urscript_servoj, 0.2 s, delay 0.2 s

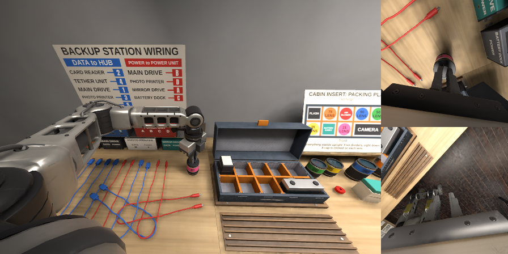R joints 84 80 -60 120 102 -111 42, 330 -351 272, 0 0 -100, 0 -100 0, 22. L joints 74 51 -84 102 79 -86 131, 441 232 83, 0 0 -100, 99 -17 0, 11. Torso joints 465. Base. Head 31 34. Camera 115 46 507, 70 43 -57, 52 -85 0
servoj([1.4699, 1.4025, -1.0505, 2.0934, 1.7748, -1.9432, 0.7292]) # right
rq_move(203) # right
servoj([1.2991, 0.8952, -1.4725, 1.7827, 1.3834, -1.4943, 2.2894]) # left
rq_move(229) # left
set_torso([0.465])
set_base([0.000, 0.000, 0.0000])
set_head([0.5481, 0.6014])

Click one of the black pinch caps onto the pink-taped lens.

servoj([1.4698, 1.3982, -1.0514, 2.0900, 1.7731, -1.9444, 0.7297]) # right
servoj([1.2867, 0.8899, -1.4771, 1.7706, 1.3744, -1.4821, 2.2844]) # left
rq_move(255) # left
set_head([0.5457, 0.6014])
